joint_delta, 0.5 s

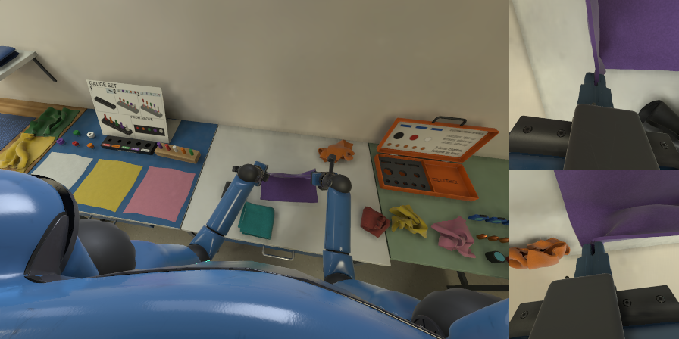R joints 1 1 100 12 -63 164, 582 -183 912, 62 17 -77, -24 97 3, 4. L joints -20 2 100 -1 -67 -88, 552 51 908, 55 -18 -81, -78 25 -58, 3. Torso joints 757. Base. Head 10 58. Camera 98 12 1668, 52 9 -85, 17 -98 0

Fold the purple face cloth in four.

R510431514523580469496 L472414525476608536501 B500500500 E501500
